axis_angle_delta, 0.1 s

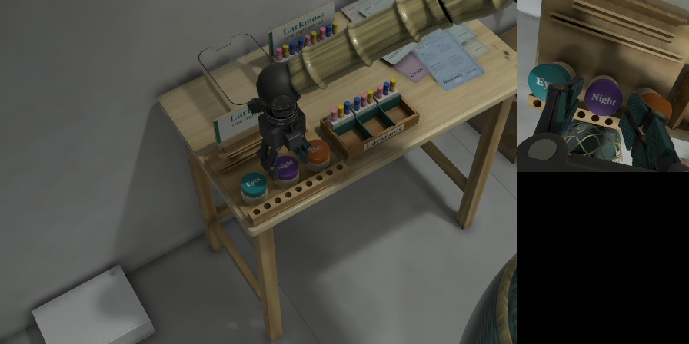R 676 218 78, 0 -1 -100, 17 -98 0, 63. Camera -190 521 1324, 56 -16 -81, -35 -93 -6

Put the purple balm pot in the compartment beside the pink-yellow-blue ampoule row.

position: 0.0 -0.1 -1.2; rotation: 0.60 -0.66 0.45 0.1
